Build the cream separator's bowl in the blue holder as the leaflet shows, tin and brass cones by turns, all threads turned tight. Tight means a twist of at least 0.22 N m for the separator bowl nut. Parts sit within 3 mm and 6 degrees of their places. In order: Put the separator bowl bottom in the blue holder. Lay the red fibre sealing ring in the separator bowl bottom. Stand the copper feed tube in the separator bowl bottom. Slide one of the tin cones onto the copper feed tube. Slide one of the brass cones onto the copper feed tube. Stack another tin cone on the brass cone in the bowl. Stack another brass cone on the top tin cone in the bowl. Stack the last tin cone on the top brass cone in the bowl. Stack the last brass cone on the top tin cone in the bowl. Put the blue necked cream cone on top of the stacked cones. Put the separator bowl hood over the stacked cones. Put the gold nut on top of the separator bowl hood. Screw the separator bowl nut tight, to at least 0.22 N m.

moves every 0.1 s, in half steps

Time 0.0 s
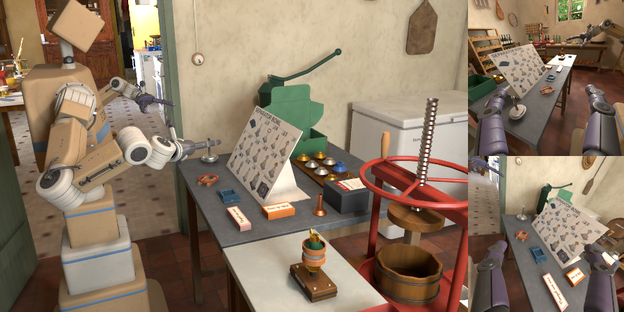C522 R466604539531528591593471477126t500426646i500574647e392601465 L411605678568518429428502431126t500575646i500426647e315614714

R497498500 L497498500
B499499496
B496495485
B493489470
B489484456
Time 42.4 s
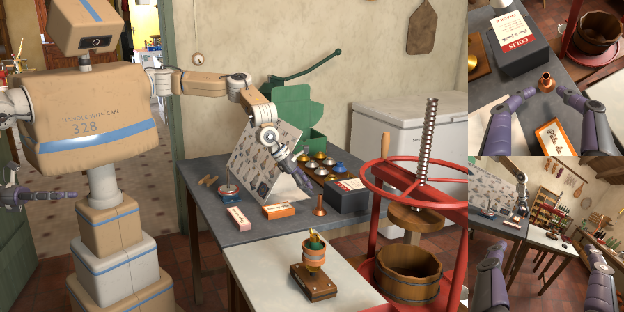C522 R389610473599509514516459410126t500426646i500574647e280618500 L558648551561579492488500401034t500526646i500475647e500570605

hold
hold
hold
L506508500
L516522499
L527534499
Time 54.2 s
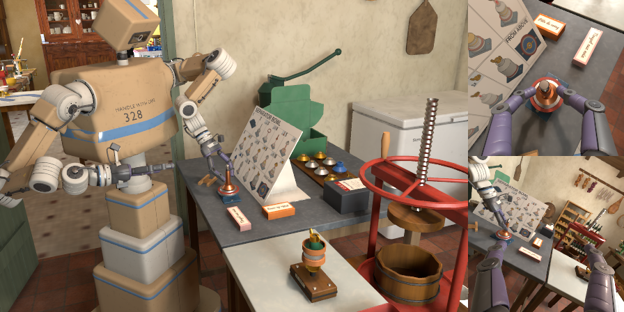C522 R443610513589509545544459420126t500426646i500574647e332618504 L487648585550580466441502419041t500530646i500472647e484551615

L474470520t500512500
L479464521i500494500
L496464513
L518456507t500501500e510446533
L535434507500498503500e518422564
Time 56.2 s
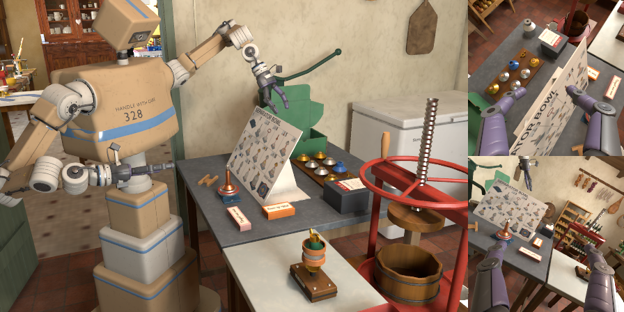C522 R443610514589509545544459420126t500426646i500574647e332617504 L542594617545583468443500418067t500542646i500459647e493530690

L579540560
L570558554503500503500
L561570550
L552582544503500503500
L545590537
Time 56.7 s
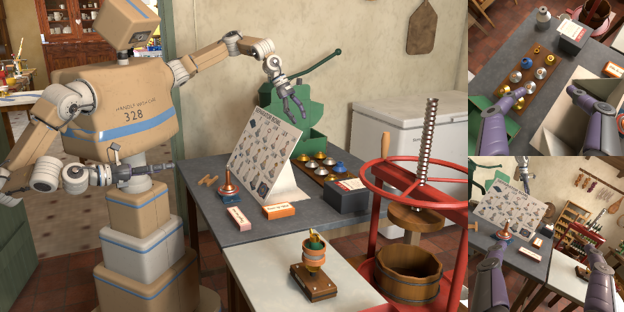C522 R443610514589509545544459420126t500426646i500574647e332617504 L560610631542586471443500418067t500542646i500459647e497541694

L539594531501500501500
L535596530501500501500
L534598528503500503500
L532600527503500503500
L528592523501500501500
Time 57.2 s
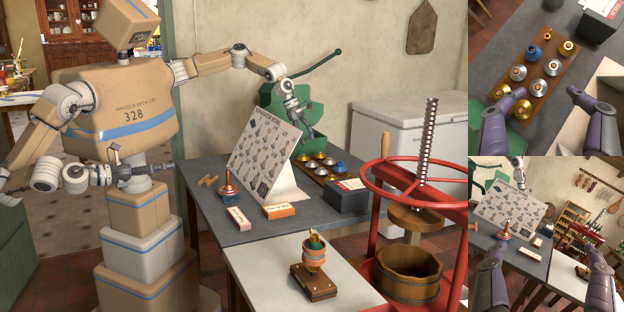C522 R443610514589509545544459420126t500426646i500574647e331617504 L571636639540588473443500418067t500542646i500459647e502554690

L524584519500500503500
L517566514
L510544507501500501500
L503522503
L500508500
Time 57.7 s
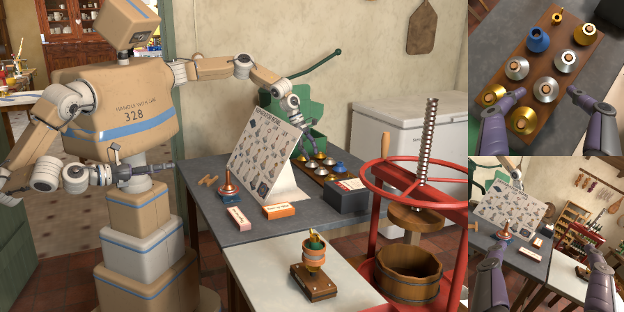C522 R443610514589509545544459420126t500426646i500574647e331617504 L576652642538589474443500418067t500542646i500459647e505563684

L497502500
hold
L497498500
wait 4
L497496500
hold
L497496500
hold
L497496500
L497498500
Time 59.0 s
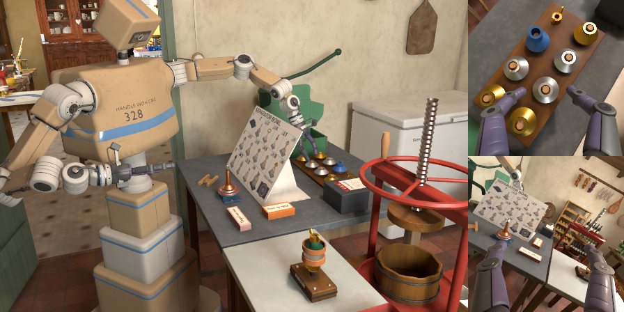C522 R443610514589509545544459420126t500426646i500574647e331617504 L575652642538589474443500418067t500542646i500459647e505563684

L499506501
L499518501
L500532500
L500540500
L499534501
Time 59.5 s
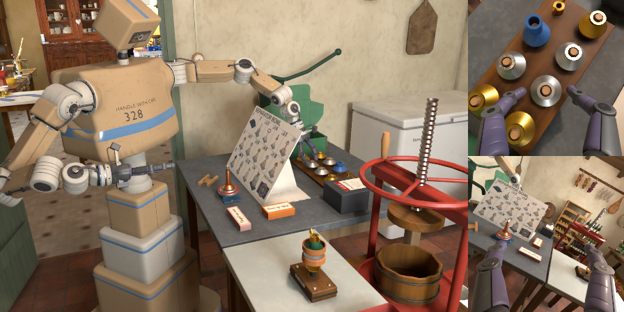C522 R443610514589509545544459420126t500426646i500574647e331617504 L576660642538589474443500418067t500542646i500459647e505568682

L497524500
L497510500
hold
hold
Lt500494500i500506500
Lt500498500i500502500
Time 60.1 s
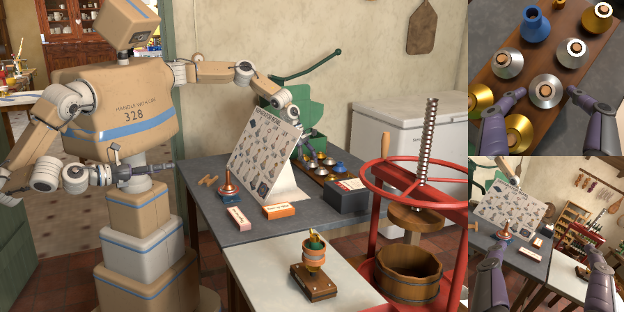C522 R443610514589509545544459420126t500426646i500574647e331617504 L576663642538589474443500418065t500541646i500459647e506570681

Lt500495499i500508499
Lt500495500i500505500
Li500505500
Lt500499500i500501500
Lt500497500i500507499
Lt500493499i500513498
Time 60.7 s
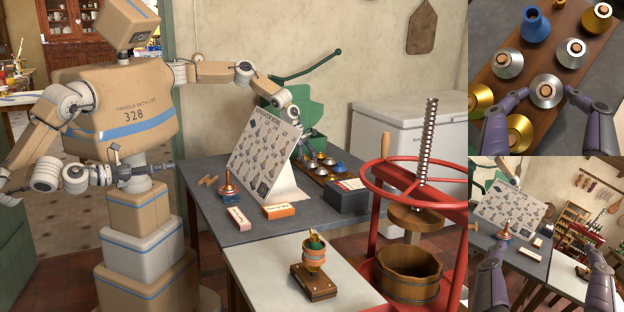C522 R443610514589509545544459420126t500426646i500574647e331617504 L576662642538589474443500418055t500536646i500465647e506570681

L499494501t500489498i500518496
L497482500t500489498
L494464500t500487497i500517496
L490436499500494500500
L483412494500486500500
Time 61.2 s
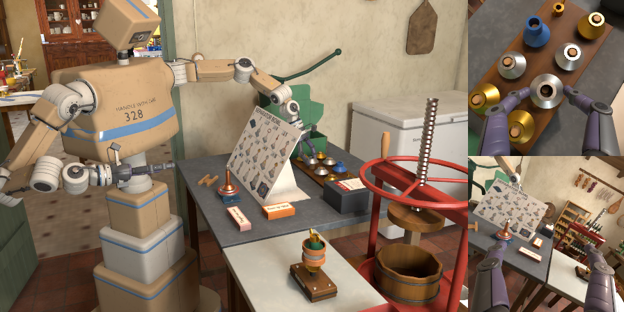C522 R443610514589509545544459420126t500426646i500574647e331617504 L575656642538589474444500417052t500535646i500467646e505565684

L473396487500478500500t500488498
L466394480500476500500
L462394473500472500500
L459394467500470500500
L456400464501472501500
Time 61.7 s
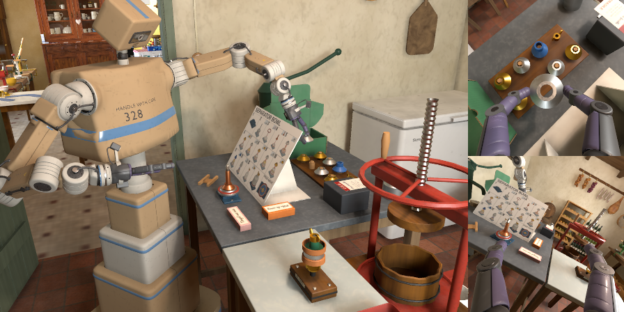C522 R443610514589509545544459420126t500426646i500574647e331617504 L567629637544588483464500407052t500535646i500467646e502550688

L454402462501474501500
L449402457501478501500
L446404454500482500500
L442410453500488500500e483440455
L439414453501492501500e472426452
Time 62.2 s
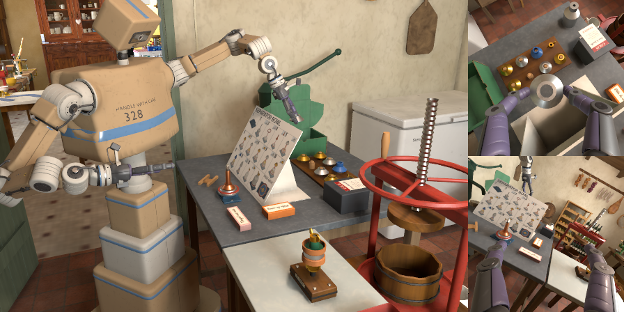C522 R443610514589509545544459420126t500426646i500574647e332618504 L554605626547588490481499402052t500535646i500467646e499536680

L434424450501498501500e466426455
L428434444501506501500e462432459
L420462442500514503500e470452464
L415490440500520503500e483474472
L417522444499524501500e497494475
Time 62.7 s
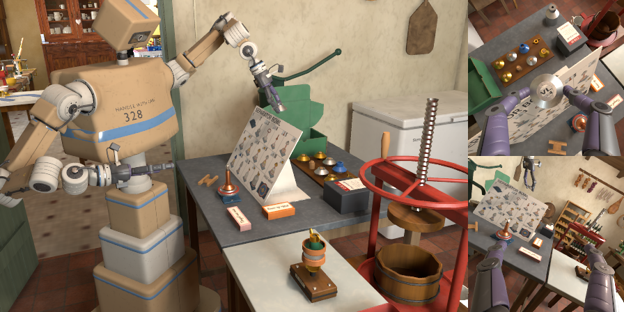C522 R443610513589509545544459420126t500426646i500574647e332618504 L535592611545588488474500403052t500535646i500467646e491521671

L418544446499526501500
L422562450499528501500
L428570456500528503500
L432574460499526501500
L435578460500528500500
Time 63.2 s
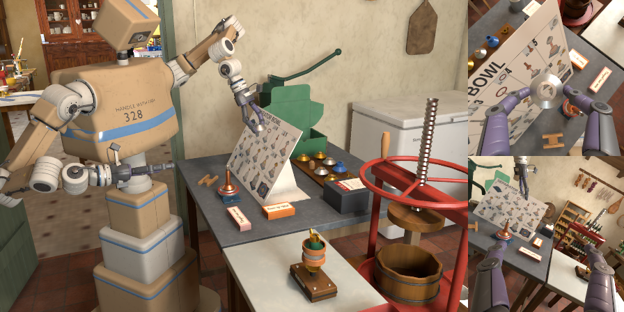C522 R443610513589509545544459420126t500426646i500574647e332618504 L515609598541588478452500412052t500535646i500467646e494525662

L437580462500528500500
L439578464499528501500
L445576470499528501500
L456566476499526501500
L470548484499520501500
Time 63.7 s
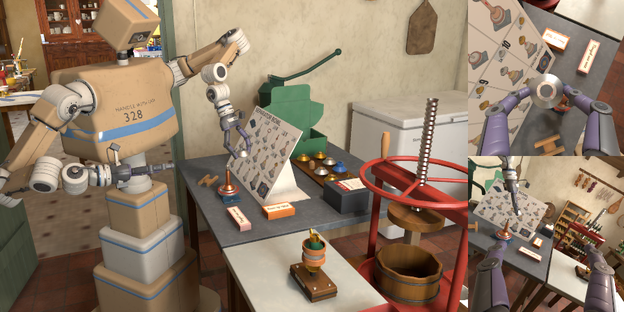C522 R443610513589509545544459420126t500426646i500574647e332618504 L501629588534589468432500427052t500535646i500467646e498537649

L482528493500512500500
L490514499
L497504500499502501500
L500500503
hold
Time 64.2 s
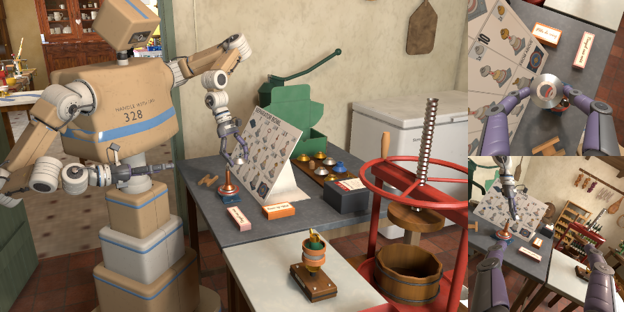C522 R443610513589509545544459420126t500426646i500574647e332618504 L498634587531589466428499431052t500535646i500467646e500540648

hold
hold
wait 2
L501498504
hold
L499498504
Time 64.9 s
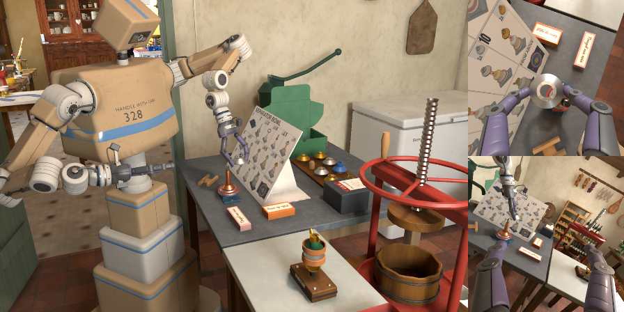C522 R443610513589509545544459420126t500426646i500574647e332618504 L499634587531589466428499431052t500535646i500467646e500540648

hold
hold
L487498501
L475500500499500499500
L459502496
L448504493
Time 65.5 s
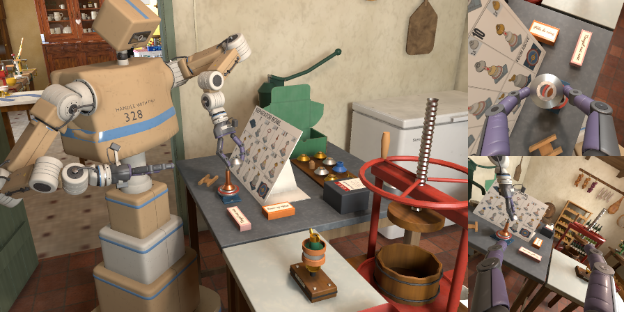C522 R443610514589509545544459420126t500426646i500574647e332618504 L494634586532588466428499431052t500535646i500467646e498540644

L456516496
L473530498
L489542503
L497546503
L500546503
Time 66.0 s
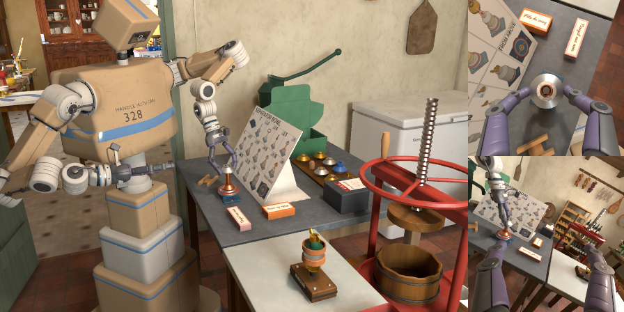C522 R443610513589509545544459420126t500426646i500574647e332618504 L487643586532588466428500431052t500535646i500467646e497546635

L500544503
L499546504
L499550504
L497540503
L499528501
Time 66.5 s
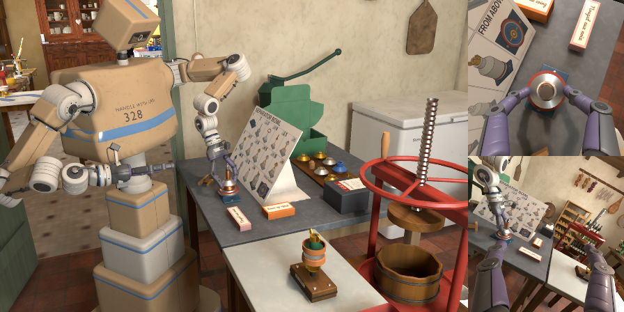C522 R443610513589509545544459420126t500426646i500574647e332618504 L488656585532588466428500431052t500535646i500467646e499558633

hold
L500502503499500499500
hold
hold
Lt500490498i500513498
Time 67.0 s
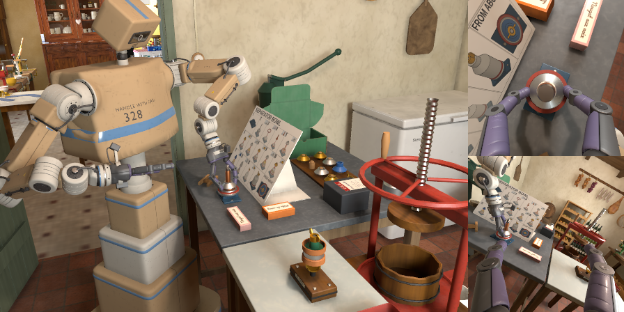C522 R443610513589509545544459420126t500426646i500574647e332618504 L488658585533588466428500431052t500535646i500467646e499560633

Lt500497500i500504500
Lt500501500i500499500
Lt500503500i500497500
Lt500505500i500496500
hold
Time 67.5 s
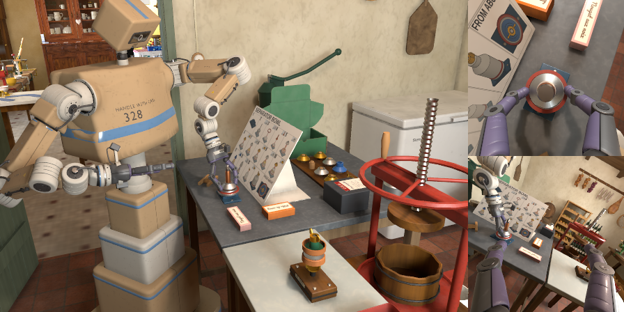C522 R443610513589509545544459420126t500426646i500574647e332618504 L488657585532588466428500431059t500539646i500463647e499560633

Lt500502500i500497500
hold
L499496504t500502500i500496500
L499484504
L497466506500498500500
L496436510499494499500e489442497
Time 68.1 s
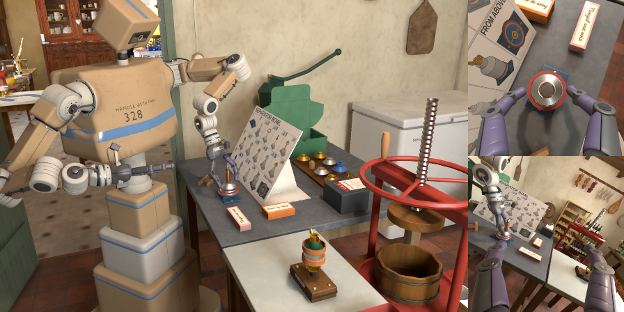C522 R443610513589509545544459420126t500426646i500574647e332618504 L487653586533588466428500430067t500542646i500459647e499557634

L497414517499490499500e483418503
L506398523497486497500
L513394530497482497500
L524396535499478496500
L535398538497474494500
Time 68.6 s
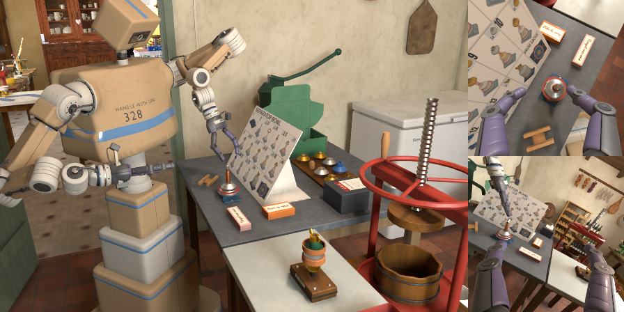C522 R443610514589508545544459420126t500426646i500574647e332618504 L491627593540586469440499420067t500542646i500459647e494535639

L545406543497470494500
L554414546497468494500e480440565
L563422550497466492500e473442564
L570428551497466492500e470448558
L573436551497466492500e479464552
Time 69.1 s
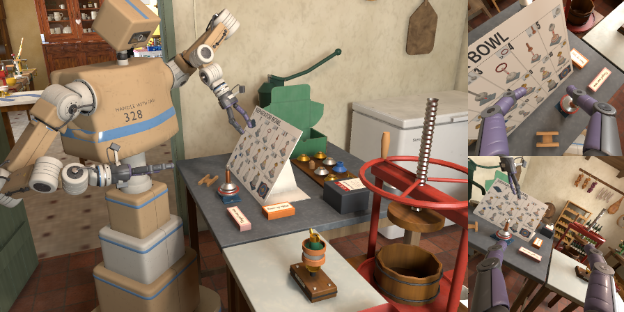C522 R443610513589509545544459420126t500426646i500574647e332618504 L507606605553582479465499406067t500542646i500459647e488518656

L578440553497464492500e487480547
L580448556500464492500e493490538
L583454556500466492500e486486528
L586464558500468492500e491490523
L586476558499470493500e504506518
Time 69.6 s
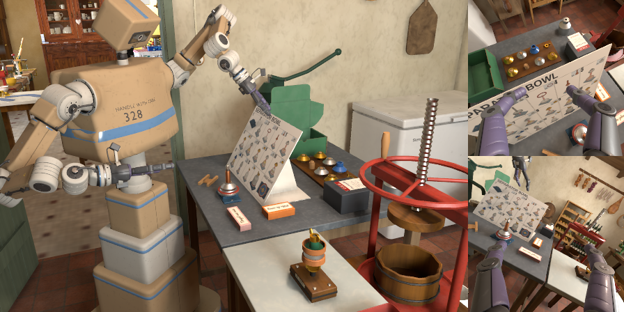C522 R443610513589509545544459420126t500426646i500574647e332618504 L530595619562579496495500400067t500542646i500459647e485514667

L587498560500474494500
L586520561501480499500
L576542563501488501500
L566558564499498504500e544566553
L555570564500506506500e542580571
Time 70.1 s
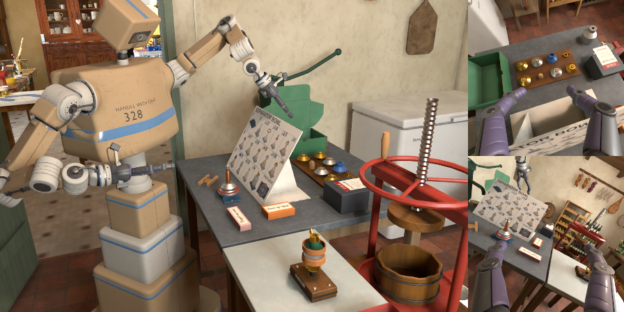C522 R443610513589509545544459420126t500426646i500574647e332618504 L550604634560580504507500400067t500542646i500459647e493524676

L548580565499512507500e535592578
L538582561500516508500e524596581
L532586564499518510500e515602578
L529584561499520510500e502590568
L527588561501524510500e494582559
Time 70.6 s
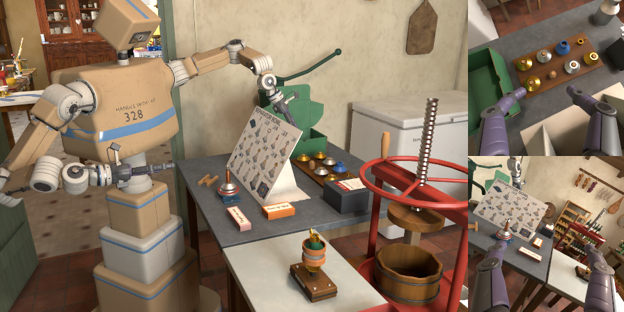C522 R443610514589509545544459420126t500426646i500574647e332618504 L560627650552585496492500400067t500542646i500459647e498548696

L527586555501524510500
L529590552501524510500
L531580540501522510500
L530570530500518508500
L523550517500514506500
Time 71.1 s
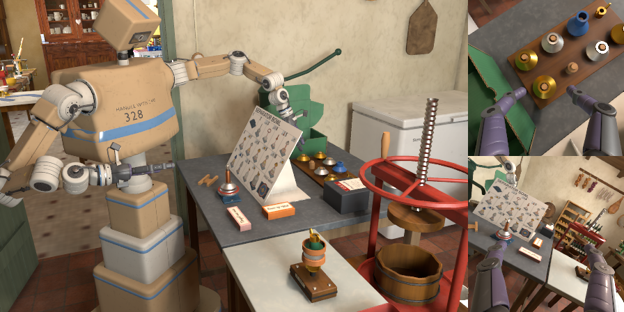C522 R443610514589509545544459420126t500426646i500574647e332618504 L568649662542590489474500404067t500542646i500459647e499561700

L513530507500508503500
L506512500
L501504499500502500500
hold
hold
L497496500
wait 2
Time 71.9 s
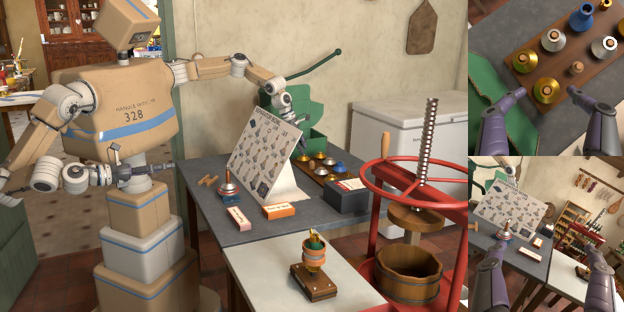C522 R443610514589509545544459420126t500426646i500574647e332618504 L570652662541590487471500404067t500542646i500459647e500563698

hold
hold
L497496497
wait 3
L496508501
L496520501
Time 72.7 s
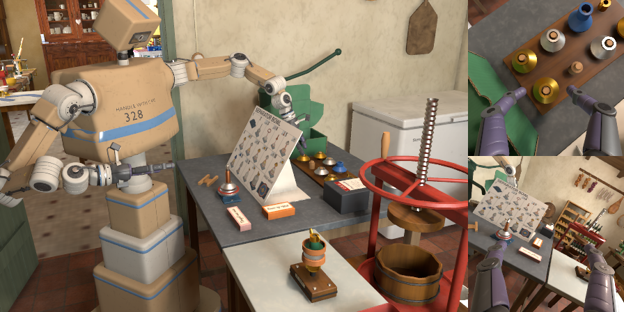C522 R443610514589509545544459420126t500426646i500574647e332618504 L570653661541590487471500404067t500542646i500459647e500564697

L497534500
L497542500
L497536500
L496524501
L497510500
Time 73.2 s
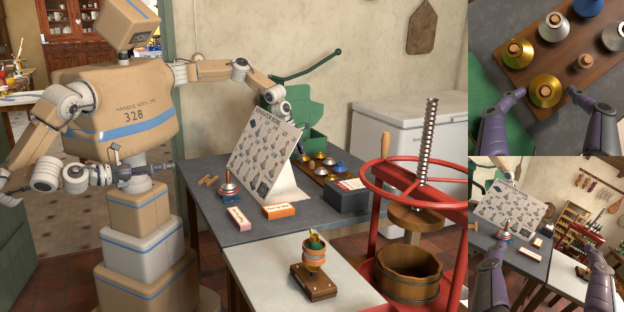C522 R443610514589509545544459420126t500426646i500574647e332618504 L570662661541591487471500404067t500542646i500459647e501568695

hold
hold
Lt500494500i500506500
Lt500498500i500502500
Lt500495499i500508499
Lt500495500i500505500
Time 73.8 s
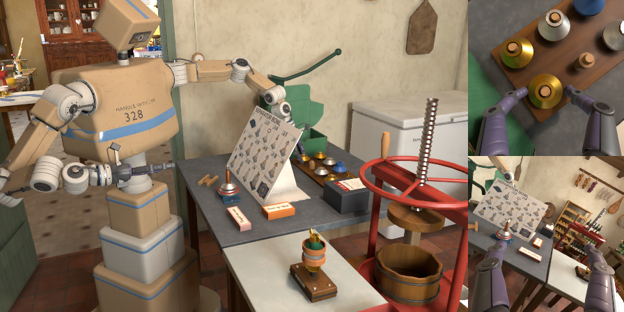C522 R443610514589509545544459420126t500426646i500574647e332618504 L570663661541590487471500404060t500539646i500462647e501569695

Li500505500
Lt500496500i500505500
Lt500498500
Lt500494499i500512498
Lt500489498i500518496
Li500517496
L497494500t500487498i500518496
L497484500i500517496
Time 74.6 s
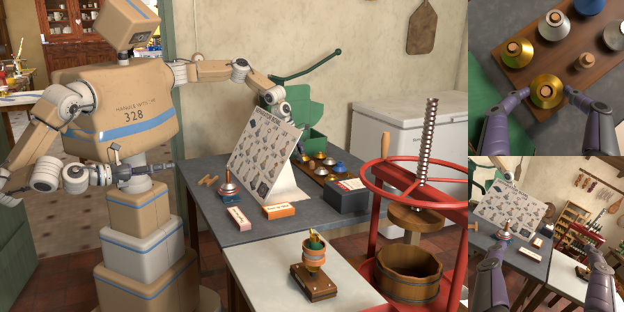C522 R443610514589509545544459420126t500426646i500574647e332618504 L570662661541590487471500404052t500535646i500467646e501569695

L496466499
L489440489500498500500
L482416479500496500500
L475404469500494500500
L470402462500494500500
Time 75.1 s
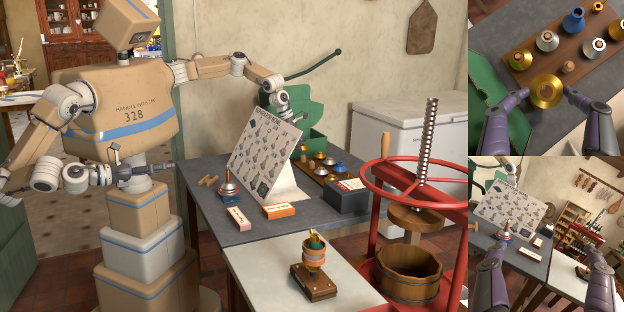C522 R443610514589509545544459420126t500426646i500574647e332618504 L566647658541590488473500404051t500535646i500467646e499561699

L466404457500494500500
L463404455500494500500e500448483
L463404455501494501500
L463402452501494501500
L459406450500494500500
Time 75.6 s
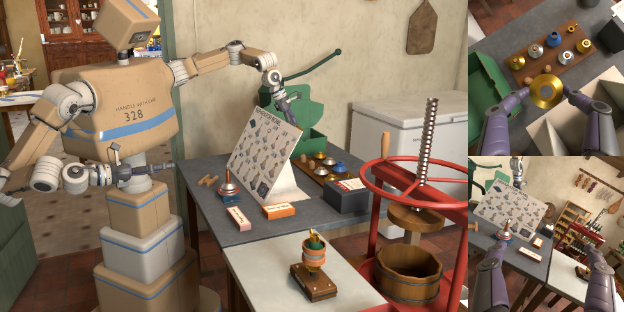C522 R443610514589509545544459420126t500426646i500574647e332618504 L558623646542590490478500402051t500535646i500467646e498549696

L458406449500494500500
L455410446e492432455
L452414443500496500500e482416448
L447420443e473414448
L441428440e473426448
